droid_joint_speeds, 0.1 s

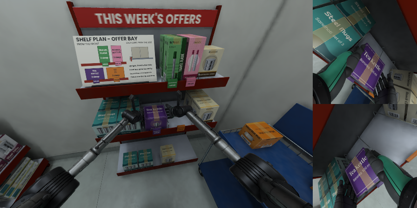R joints 41 17 -40 70 47 -44 95, 640 -13 947, 23 91 -35, 69 -40 -60, 27, tips 55 104 74, 27 141 99, 5 151 105, -17 142 101, -39 120 88. L joints 33 18 -38 82 23 -47 123, 629 30 947, 47 -82 -33, -56 -56 61, 27, tips 56 -104 75, 28 -140 100, 4 -151 105, -18 -142 100, -40 -123 85. Torso joints 356. Base. Head 0 36. Camera 101 0 1427, 79 0 -61, 0 -100 0

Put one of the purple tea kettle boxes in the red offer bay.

[0.00, 0.01, 0.01, 0.00, 0.02, 0.00, -0.03, 0.74, 0.000, 0.000, 0.000, 0.000, 0.000, 0.000, 0.000, 0.000, 0.000, 0.002, 0.011, -0.006, 0.000, 0.000, 0.000, -0.02, 0.02, 0.01, 0.02, 0.02, 0.00, -0.01, 0.77, 0.000, 0.000, 0.000, 0.000, 0.000, 0.000, -0.002, -0.012, -0.012, 0.000, 0.000, 0.000, 0.000, 0.000, 0.000, 0.000, 0.000, 0.000, 0.00, 0.00, 0.00]
